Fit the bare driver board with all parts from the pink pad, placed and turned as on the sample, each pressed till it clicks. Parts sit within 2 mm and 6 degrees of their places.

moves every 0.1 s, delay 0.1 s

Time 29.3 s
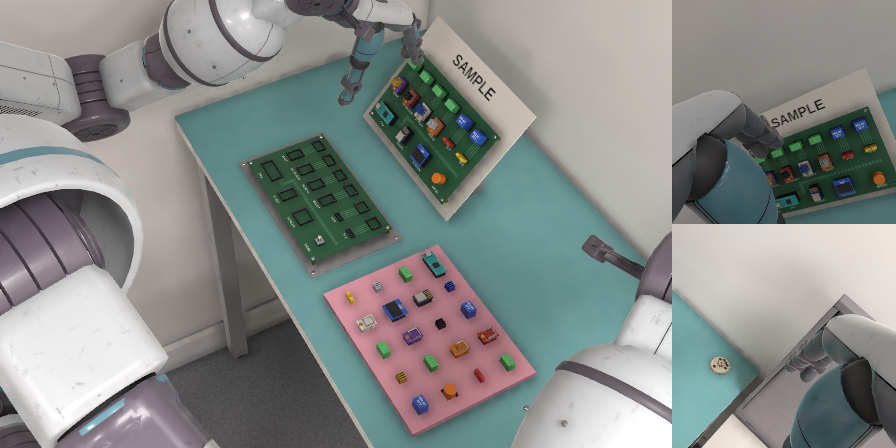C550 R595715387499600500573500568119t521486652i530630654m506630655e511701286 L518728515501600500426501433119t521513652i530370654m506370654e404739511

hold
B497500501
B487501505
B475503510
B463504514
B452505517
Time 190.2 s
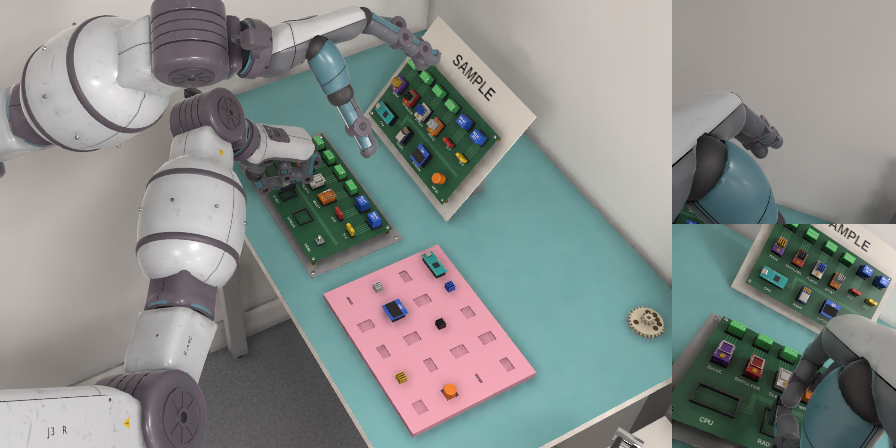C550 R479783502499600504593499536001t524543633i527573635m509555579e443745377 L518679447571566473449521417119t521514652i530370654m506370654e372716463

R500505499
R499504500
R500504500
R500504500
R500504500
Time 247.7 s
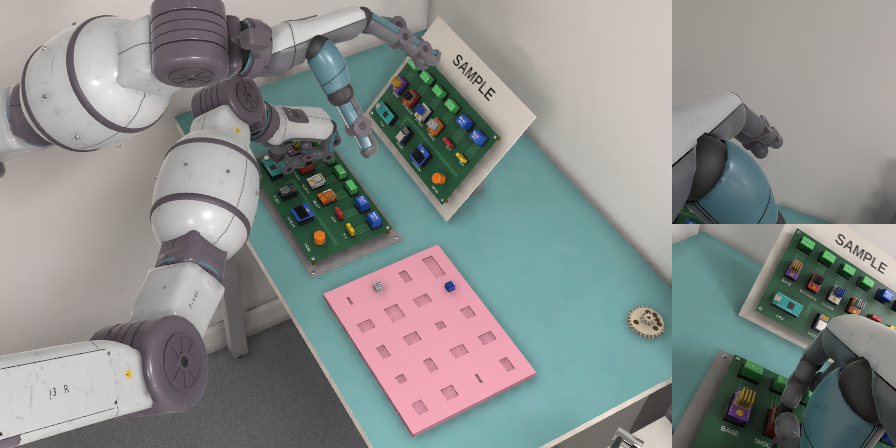C550 R488786518505600507593493535000t524544633i527571635m509556578e443736390 L518679447571566473449521417119t521514652i530370654m506370654e372716463

hold
R500501500
R500500500t501504499i501495498
R500499500500499500500t500501499i500498499
Rt500499500i500501500
R500500500
Rt500499500i500501500
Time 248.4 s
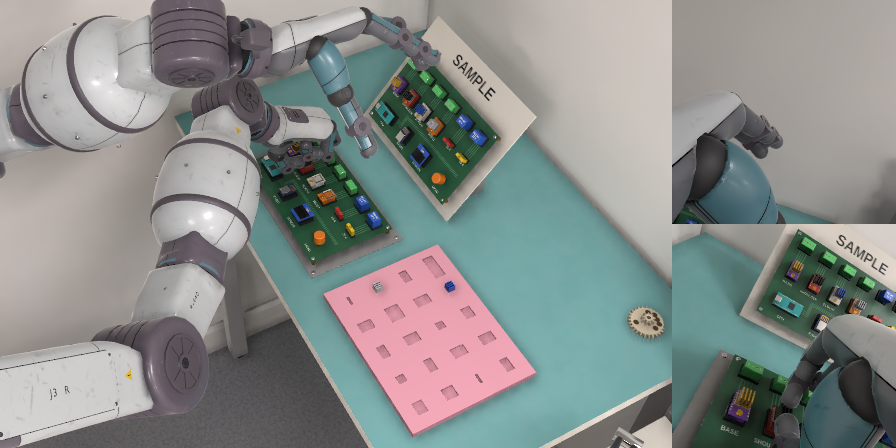C550 R488786518505600507593493536000t524543633i527572635m509556578e443736390 L518679447571566473449521417119t521514652i530370654m506370654e372716463

Ri500501500
Rt500497500i499503500
hold
Ri500502500m500499502
Rt500500501i500501500m500499507
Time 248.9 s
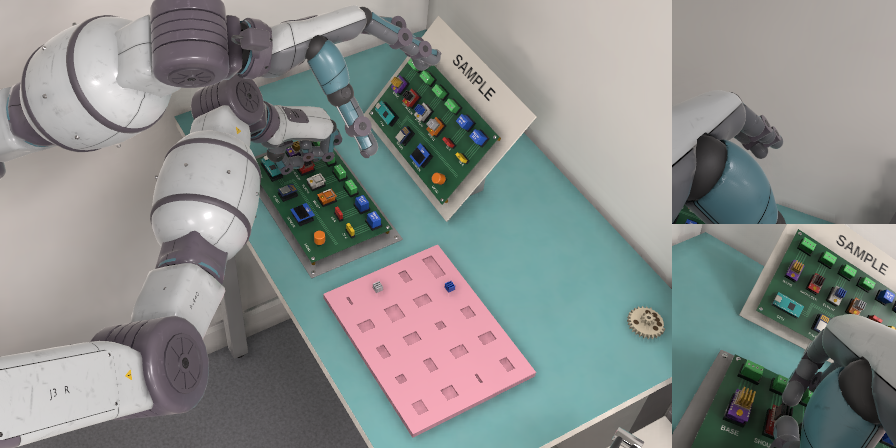C550 R488786518505600507593493536005t524540633i527575635m509556578e443736390 L518679447571566473449521417119t521514652i530370654m506370654e372716463

R500499500i500501500m500498509
R500496500m500499509
R500492500500500501500m500500507e505497499
R496492498501500504500
R493494496501500508500m500501503
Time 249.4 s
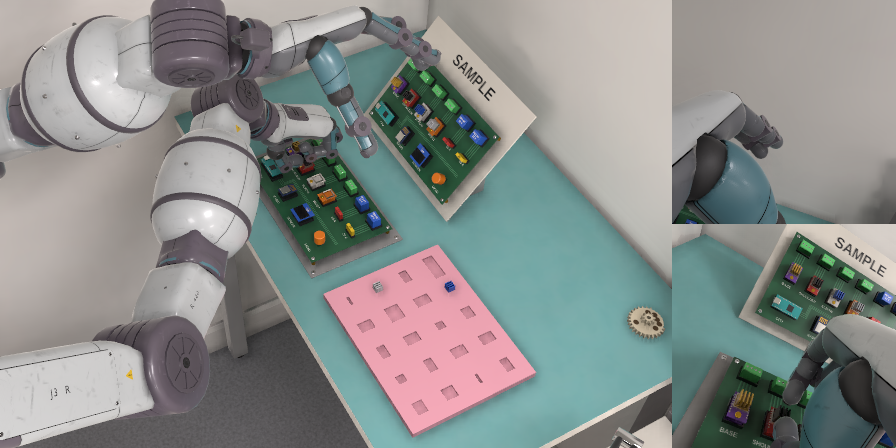C550 R487784518505600507593493536005t524540634i527577635m509553590e444735390 L518679447571566473449521417119t521514652i530370654m506370654e372716463

R492498496500500508500
R495500497500499506500
R496503499
R499505500500500501500
R500510500
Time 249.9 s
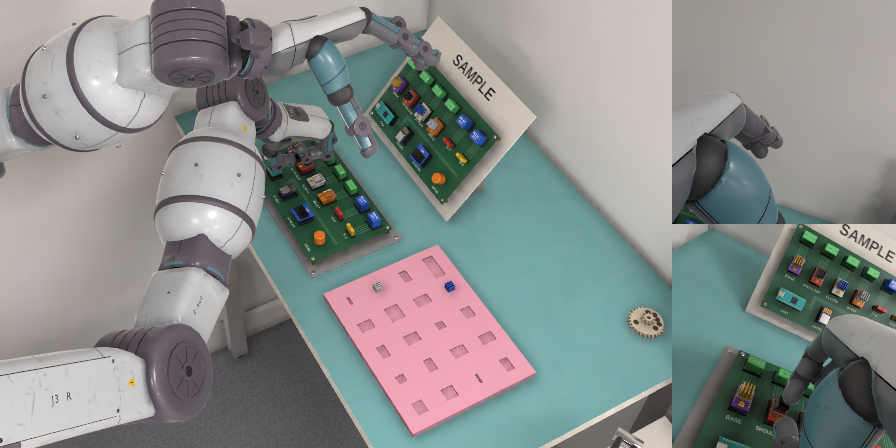C550 R484783516494599508593503537005t524540634i527577635m509554593e445737388 L518679447571566473449521417119t521514652i530370654m506370654e372716463

R500515500
R499515499
Ri499502503
Ri499503504
R499511500i499503505
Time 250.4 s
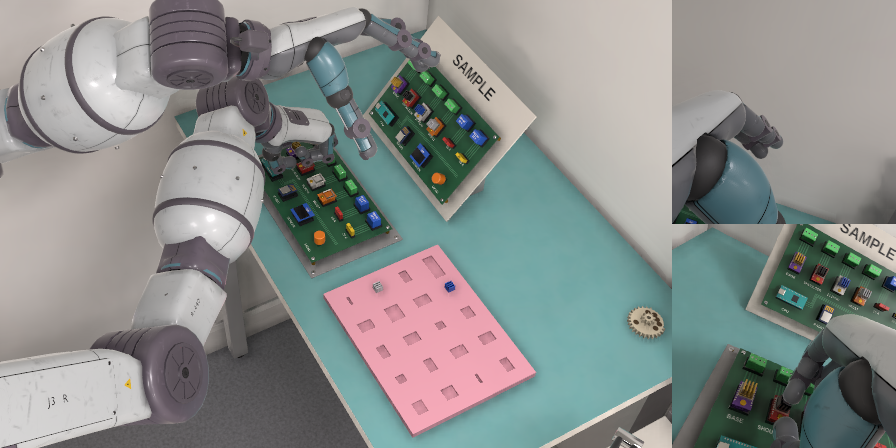C550 R484784516495599510593501537004t524540634i527575632m509554593e444737388 L518679446571566473449521417119t521514652i530370654m506370654e372716463

R499502499
R498493499i498504506
R500493500
Ri499502503
R501497500
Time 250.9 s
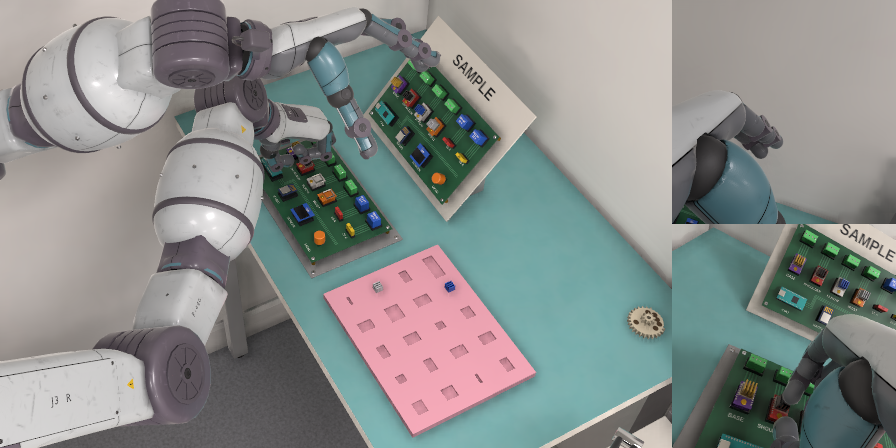C550 R484783516494599509593502537006t524540634i526578637m509554593e444737388 L518680447571566473449521417119t521514652i530370654m506370654e372716463

Ri500498498
Ri501498497
Ri501498497
hold
R500502500
hold
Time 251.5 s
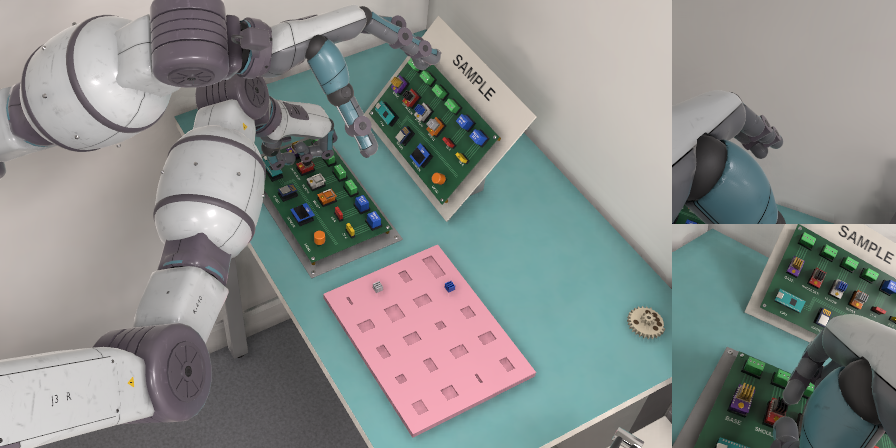C550 R484782516494599508593503537005t524540634i527577635m509554593e444737388 L518679447571566473449521417119t521514652i530370654m506370654e372716463

R499501500
hold
hold
R503499496
R508497492
R515496485
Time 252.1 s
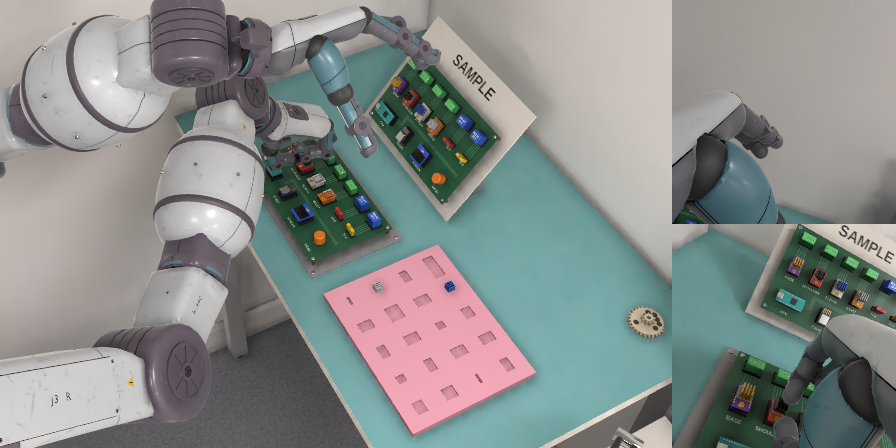C550 R484782516494599508593503537005t524540634i527577635m509554593e444737388 L518679447571566473449521417119t521514652i530370654m506370654e372716463

R521497479e515502482
R528499471499500499500e519503476
R534500466e519504471
R536501463499500500500e519505469
R536499464e519503470
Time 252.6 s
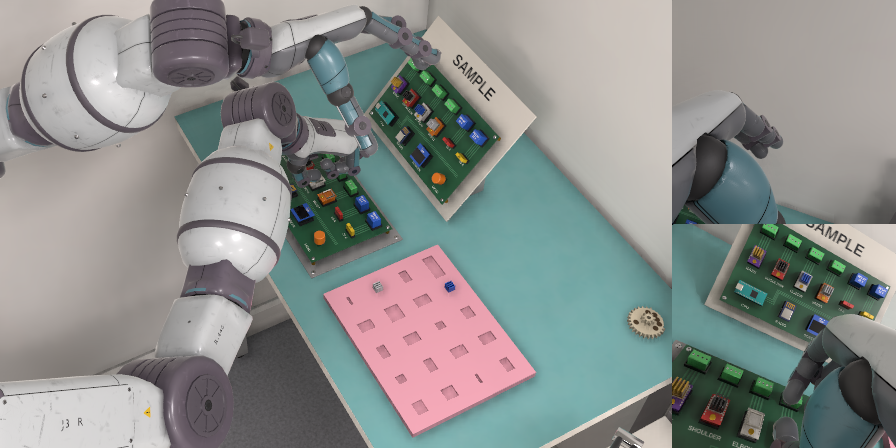C550 R497780503495600508593502537005t524540634i527577635m509554593e452739376 L518679447571566473449521417119t521514652i530370654m506370654e372716463

R536500463499500499500e518501470
R536500463e517500470
R536500464499501499500e517499470
R536502463
R537501463499500499500
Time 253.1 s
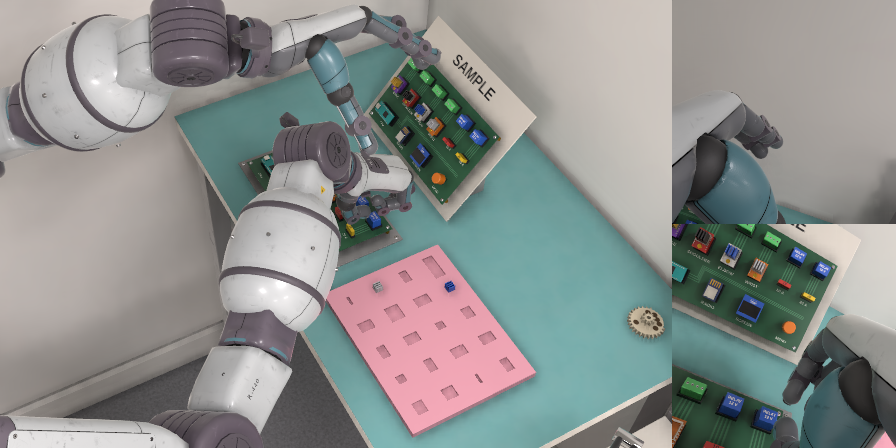C550 R517779482497600507593500536005t524540634i527577635m509554593e462739359 L518679447571566473449521417119t521514652i530370654m506370654e372716463

R536499464
R535503464499500499500
R534507465
R529507471
R522508477499500499500e508495482
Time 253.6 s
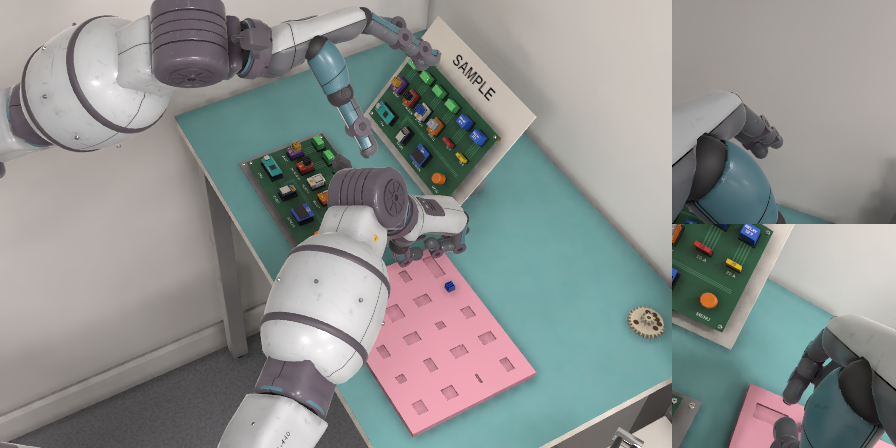C550 R537781462499600505593499536005t524540634i527577635m509554593e469738344 L518679447571566473449521417119t521514652i530370654m506370654e372716463

R515511485
R510512491
R503510496
R501503499
hold
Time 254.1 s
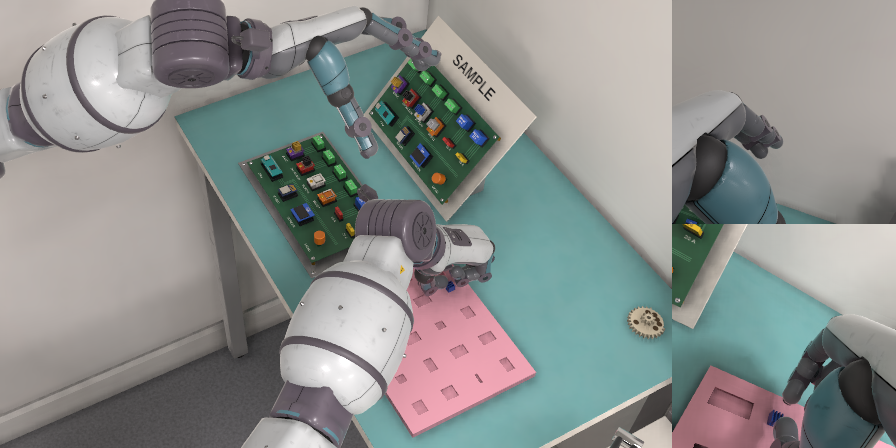C550 R544786455499600504593499536005t524540634i527577635m509554593e471737339 L518679447571566473449521417119t521514652i530370654m506370654e372716463

hold
R500509500
R501515501501500500500
R500514501
R500507501
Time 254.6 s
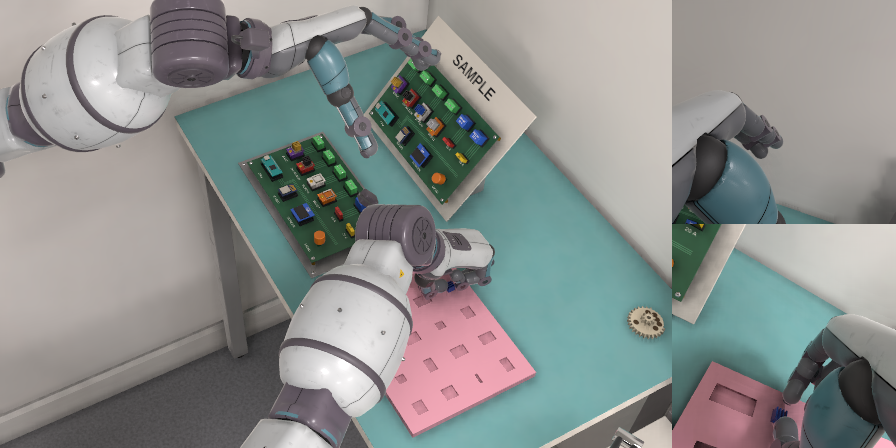C550 R544789455500600505593499536005t524540634i527577635m509554593e470738339 L518679447571566473449521417119t521514652i530370654m506370654e372716463

R500503500
hold
Rt500499500
Rt500501500i500498500
Rt500503500i500495500
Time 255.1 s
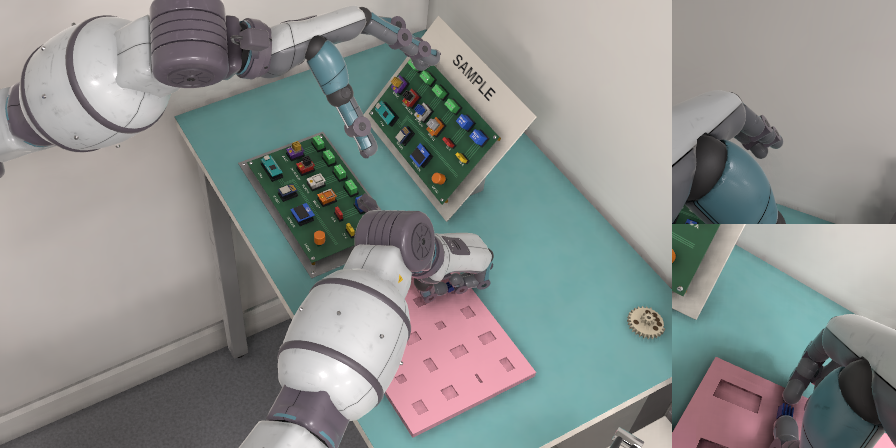C550 R544791455500600505593498536004t524541633i527577635m509554593e470738339 L518679447571566473449521417119t521514652i530370654m506370654e372716463

Rt500504500
Ri501496500
Rt500499500i500499500
Rt500502499i500498499m500500498
Rt501504498i501495498m500499496
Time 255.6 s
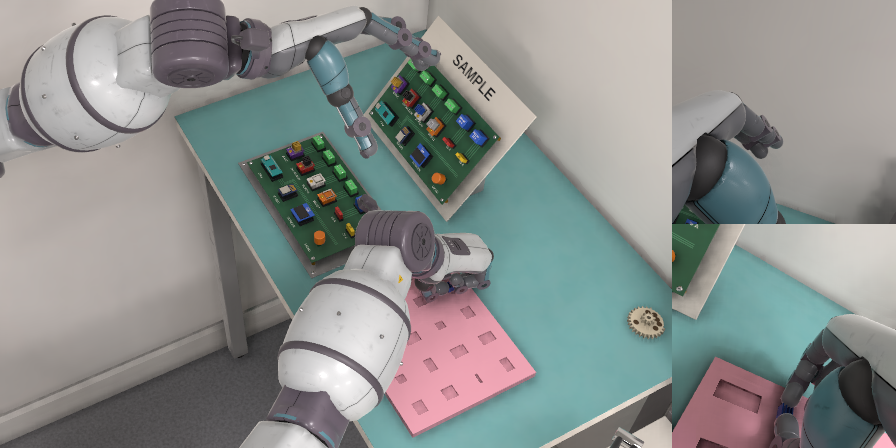C550 R544791455500600505593498536000t524543633i527572635m509554593e470738339 L518679447571566473449521417119t521514652i530370654m506370654e372716463

Rt501505498i501495498
Rt501506498i501494498m500500496
Rm500500496
Rm500500496
Rm500500496
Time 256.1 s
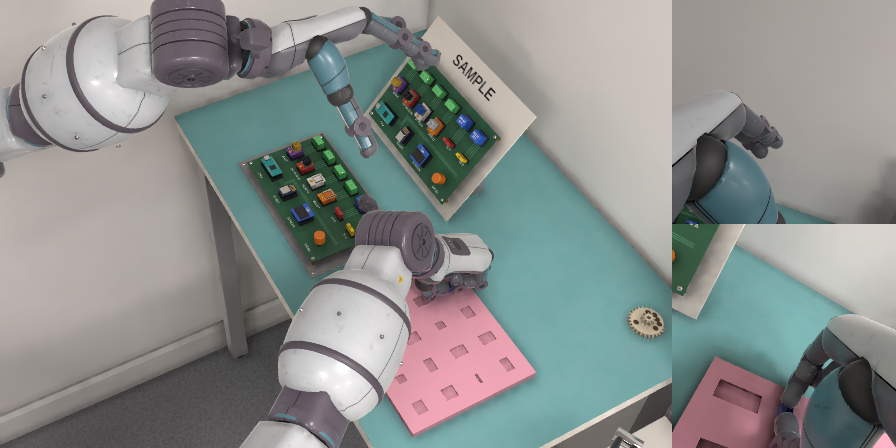C550 R544791455500600505593498536000t525544632i527571635m509554586e470738339 L518679447571566473449521417119t521514652i530370654m506370654e372716463

hold
R500501500m500500496
R500500500
R501498500m500501497
R501496500
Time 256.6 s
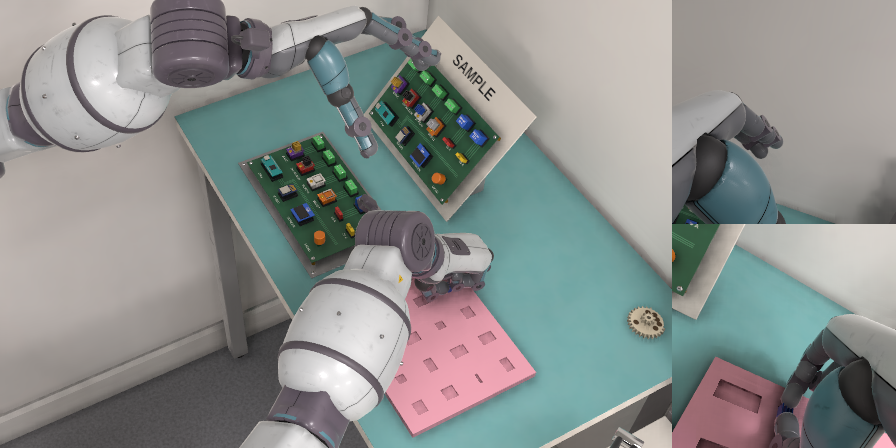C550 R544791455500600505593498536000t525544633i527571635m509554581e470738339 L518679447571566473449521417119t521514652i530370654m506370654e372716463

R500495500
R500494500t500506498i501493497m500501499
R499492500
R497487503
R493485508
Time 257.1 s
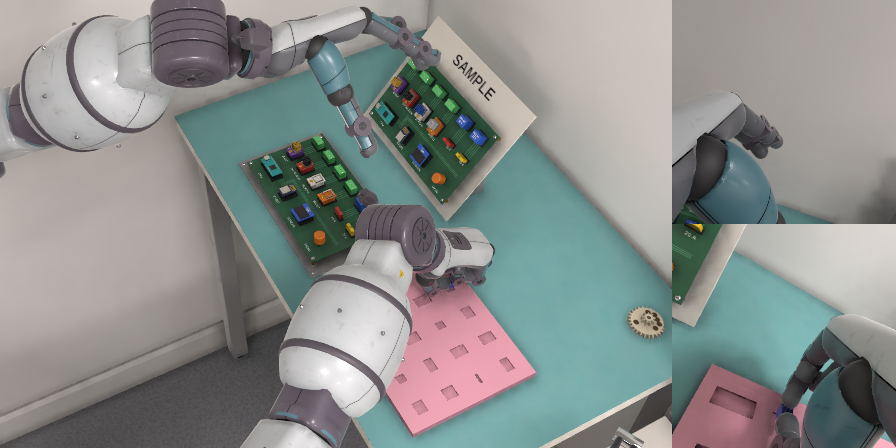C550 R544787455500600505593498536000t524544633i527571635m509556579e470738339 L518679447571566473449521417119t521514652i530370654m506370654e372716463

R486486515
R479490521
R472493529e494502522
R466494536e491502527
R463495538e488502530
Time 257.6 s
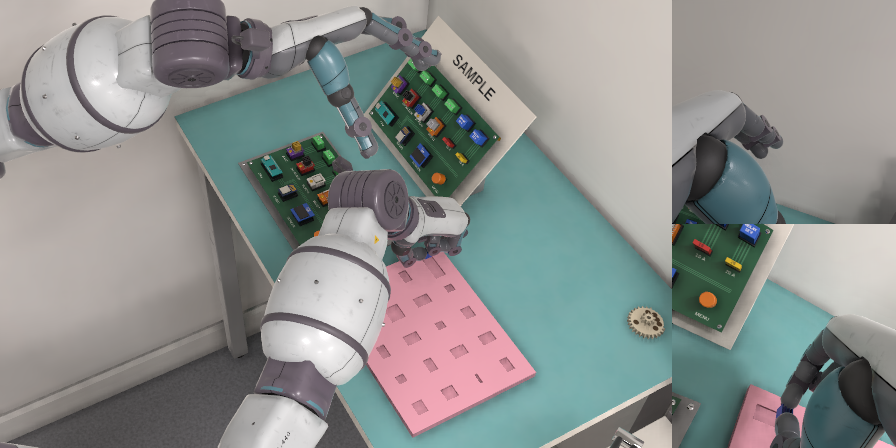C550 R534781467500600505593498536000t524544633i527571635m509556579e469738346 L518679447571566473449521417119t521514652i530370654m506370654e372716463

R463495538
R464497537
R464501537
R464500537
R464499537e484497532
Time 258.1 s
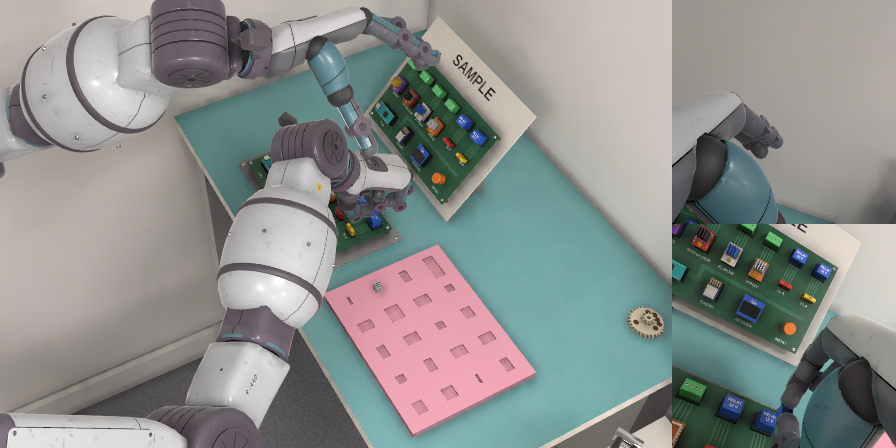C550 R514780487499600505593499536000t524544633i527571635m509556579e461739363 L518679447571566473449521417119t521514652i530370654m506370654e372716463

R464501537e484496532
R466501535e483496531
R470504529e484497526
R478501524
R485503515
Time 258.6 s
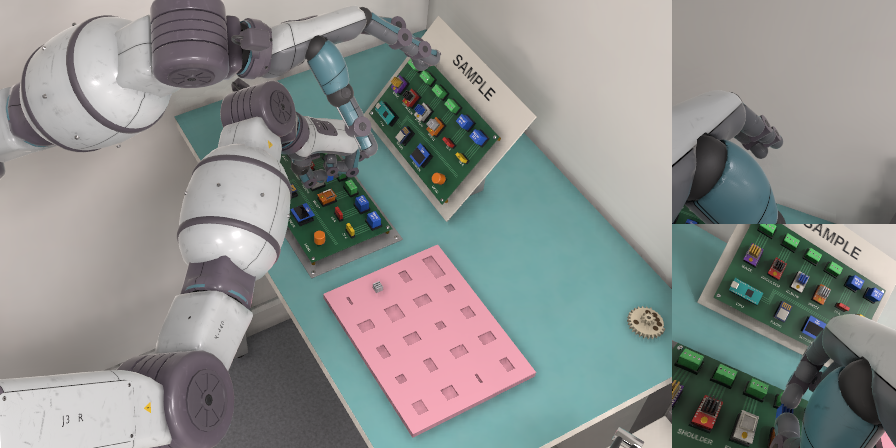C550 R496780506499600505593499536000t524544633i527571635m509556579e452737379 L518679447571566473449521417119t521514652i530370654m506370654e372716463

R491505508
R496504504
hold
hold
hold
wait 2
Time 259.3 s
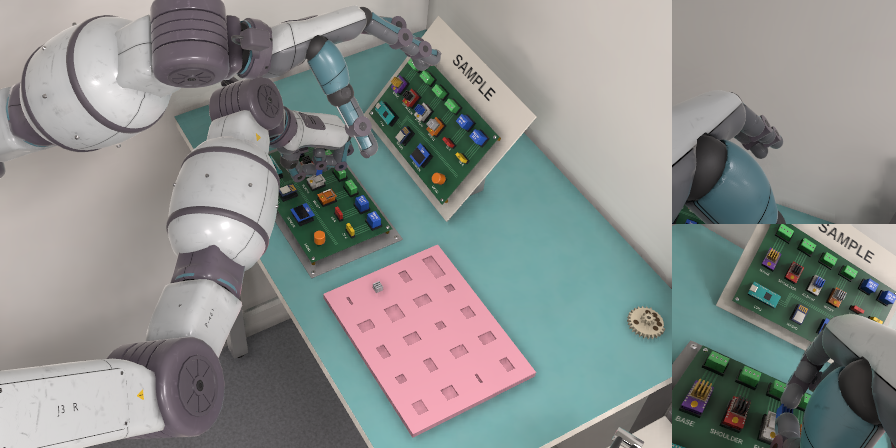C550 R492782509499600505593499536000t524544633i527571635m509556579e448737383 L518679447571566473449521417119t521514652i530370654m506370654e372716463

R501499500
hold
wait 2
R499504499502501497500
R498508499504501495500
R498510499503501496500
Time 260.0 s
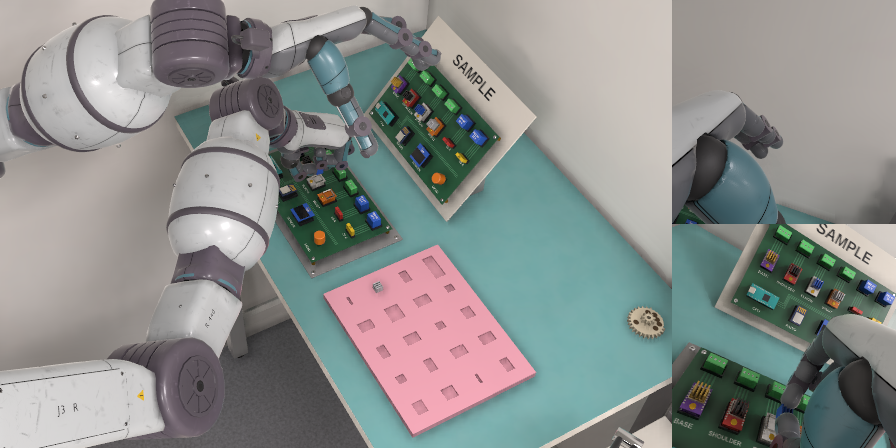C550 R493782509501600506593497536000t524544633i527571635m509556579e448737383 L518679447571566473449521417119t521514652i530370654m506370654e372716463

R499506500
R500503500
R500503500
R500504500
R500503500
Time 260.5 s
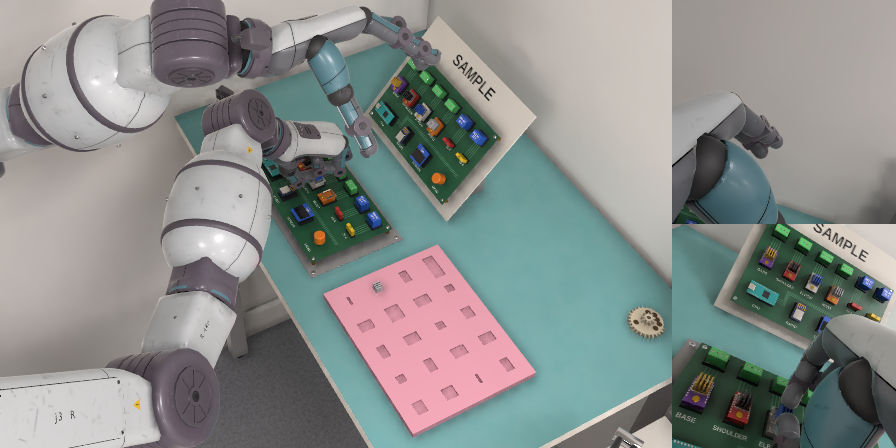C550 R492785509505600509594493535000t524544633i527571635m509556579e447739381 L518679447571566473449521417119t521514652i530370654m506370654e372716463

hold
hold
R500501500
R500500500t501505498i501495497
Rt500502499i500498499
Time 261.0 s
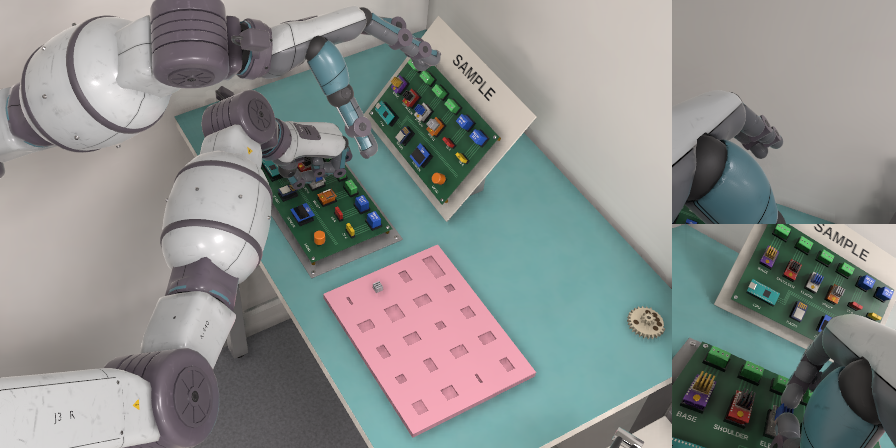C550 R492786509505600509594493535000t524544633i527571635m509556579e447739381 L518679447571566473449521417119t521514652i530370654m506370654e372716463

Rt500499500i500501500
R500499500
Rt500499500i500501500
Rt500499500i500501500
Rt500497500i499503500
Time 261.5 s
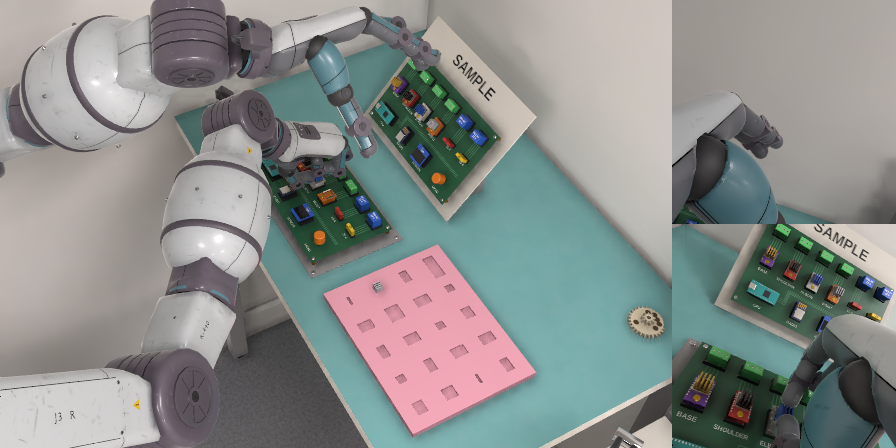C550 R492785509505600509594493535002t524542633i527573636m509556579e447740381 L518679447571566473449521417119t521514652i530370654m506370654e372716463

Rt500496500
Rt500498500i500503500m500499503
Rm500499507
Rm500500507
R500496500m500500508
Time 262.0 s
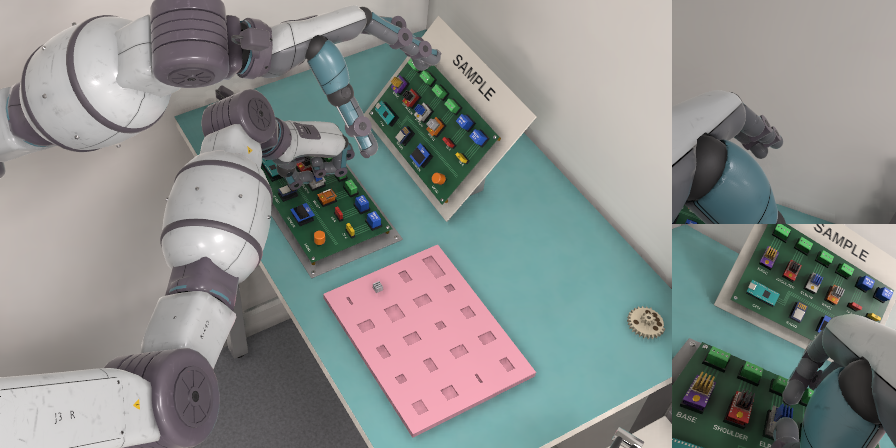C550 R492785509505600509594493535006t524539633i527577636m509555584e447739381 L518679447571566473449521417119t521514652i530370654m506370654e372716463

R499493499500500501500m500500507
R496492497500500504500
R492495496499499507500m500500503
R493497497499499507500
R495500497499499506500
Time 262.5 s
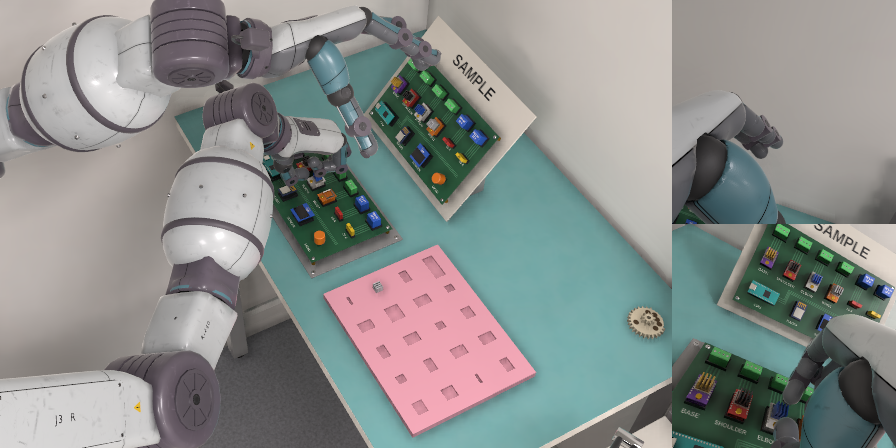C550 R490782508498600508594499535006t524539633i527577636m509555592e447740381 L518679447571566473449521417119t521514652i530370654m506370654e372716463

R497503498
R499505500
R499510500
R499515500
R499516499
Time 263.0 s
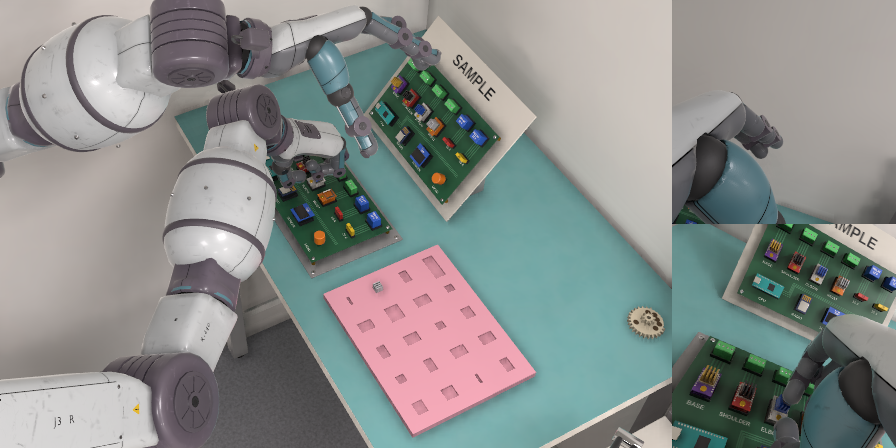C550 R489784507494599508593502536006t524539633i527576634m509555593e447740380 L518679447571566473449521417119t521514652i530370654m506370654e372716463

Ri499501502
Ri499501503
R498511500i499502504
R498502499i499502505e503500499
R498493499i498502506e505498500
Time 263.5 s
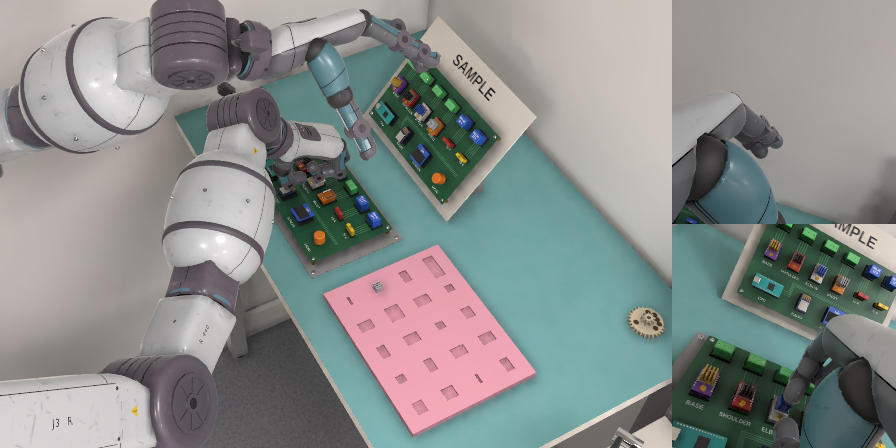C550 R489784507495599509593502536006t524539633i527576633m509555593e447740380 L518680447570566473449521417119t521514652i530370654m506370654e372716463

R499493500
hold
hold
R500499500i500499498
R500499499
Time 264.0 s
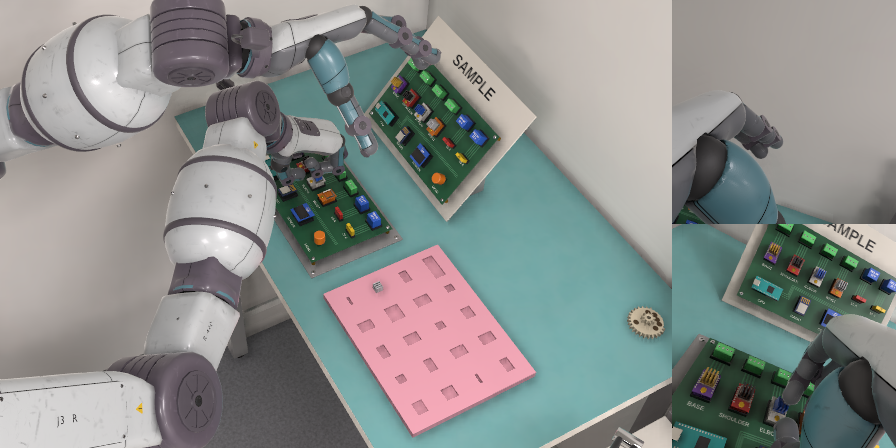C550 R489782507494600508593503536007t524539633i526578638m509555593e448740380 L518679447571566473449521417119t521514652i530370654m506370654e372716463

R502498496i500499498
R505497491i500500499
R509497483
R513498475500500499500
R518500466499500499500
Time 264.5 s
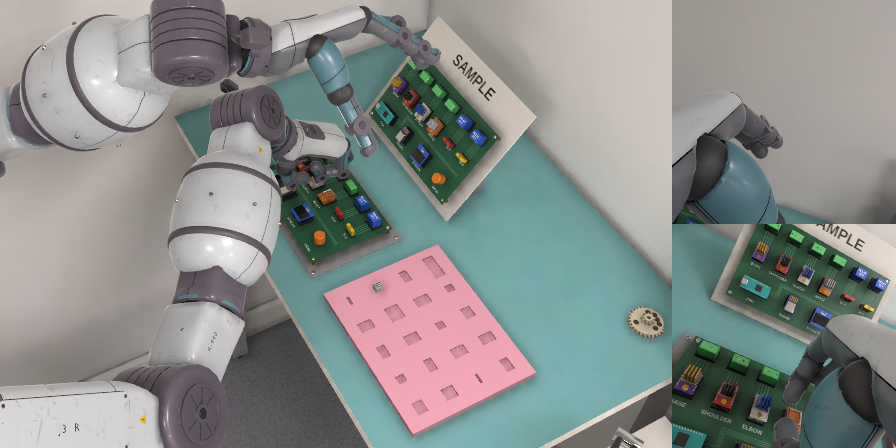C550 R491780502494600508593502536006t524539633i526577636m509555593e450741377 L518679447571566473449521417119t521514652i530370654m506370654e372716463

R521500460499500499500
R522500458499500499500e516505461
R523500458e517503461
R523500458499500499500
R522503457
